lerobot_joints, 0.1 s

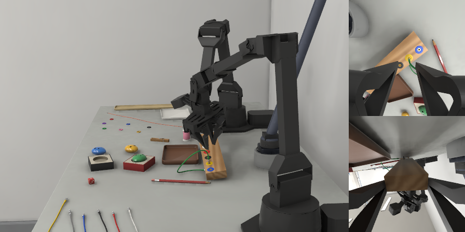R joints 52 16 149 138 68 -162, 190 -99 72, -2 98 -19, -99 1 14, 60. L joints 63 7 106 14 59 12, 202 94 104, -12 -22 -97, 68 69 -25, 30. Camera 333 1450 527, -2 -97 -24, -100 3 -2
{"right_j1.pos": 52.2, "right_j2.pos": 15.9, "right_j3.pos": 149.2, "right_j4.pos": 138.4, "right_j5.pos": 67.8, "right_j6.pos": -161.9, "right_grip.pos": 91, "left_j1.pos": 63.1, "left_j2.pos": 6.7, "left_j3.pos": 106.3, "left_j4.pos": 14.3, "left_j5.pos": 59.4, "left_j6.pos": 12.4, "left_grip.pos": 45}

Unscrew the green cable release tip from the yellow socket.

{"right_j1.pos": 52.2, "right_j2.pos": 15.9, "right_j3.pos": 149.2, "right_j4.pos": 138.4, "right_j5.pos": 67.8, "right_j6.pos": -161.9, "right_grip.pos": 84, "left_j1.pos": 62.7, "left_j2.pos": 8.3, "left_j3.pos": 106.4, "left_j4.pos": 14.5, "left_j5.pos": 58.3, "left_j6.pos": 26.0, "left_grip.pos": 46}
